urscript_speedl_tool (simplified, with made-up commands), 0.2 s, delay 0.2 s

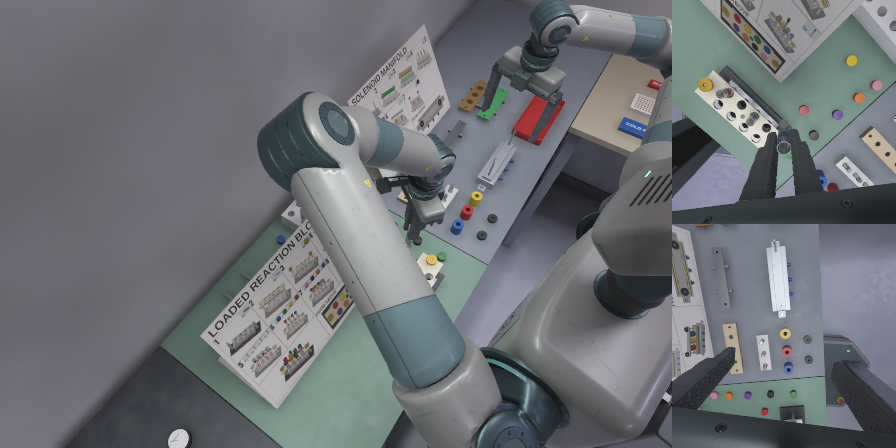R 407 772 774, 0 100 0, 66 0 -76, 128. L 163 880 534, -1 100 1, -30 -1 95, 16. Base. Camera 1095, -1 85 53, 100 1 0

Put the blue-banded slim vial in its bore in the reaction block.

right: speedl(in_tool([0.000, 0.000, 0.000, 0.00, 0.00, 0.00]), a=5)
right: rq_move(0)
left: speedl(in_tool([-0.003, -0.006, 0.000, 0.00, 0.00, -0.02]), a=5)
left: rq_move(255)
set_base([0.000, 0.000, 0.00])
